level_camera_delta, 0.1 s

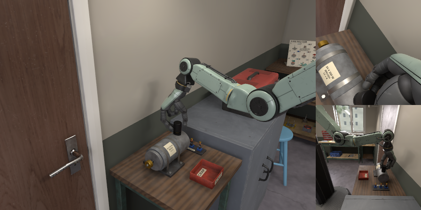R 91 514 923, 33 94 -9, -91 34 23, 42, tips 19 25 148, 31 87 150, 8 87 149, -14 48 80. Camera 673, 0 41 91, 100 -1 0

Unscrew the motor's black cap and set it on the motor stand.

R500500500501538500499t500500500i500500500m500500500r500500500
